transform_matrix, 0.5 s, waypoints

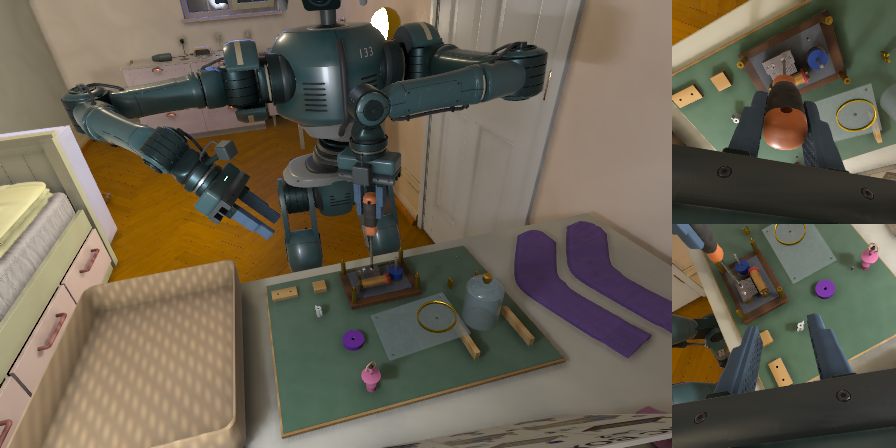R 411 -214 231, 22 69 -69, 95 -31 0, 41. L 375 -13 199, 0 1 -100, 62 78 1, 30. Base. Camera 993 -201 590, -82 15 -55, 23 97 -7
right matrix: 0.211 0.952 0.220 0.411 0.661 -0.305 0.686 -0.214 0.720 0.001 -0.694 0.231; gripper: 0.041
left matrix: -0.785 0.620 0.001 0.375 0.620 0.785 0.007 -0.013 0.004 0.006 -1.000 0.199; gripper: 0.030
base: 0.000 0.000 0.000

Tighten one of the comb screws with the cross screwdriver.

right matrix: 0.202 0.954 0.222 0.411 0.664 -0.300 0.685 -0.215 0.720 0.009 -0.694 0.231
left matrix: -0.741 0.671 0.000 0.375 0.671 0.741 0.006 -0.013 0.004 0.004 -1.000 0.199; gripper: 0.000
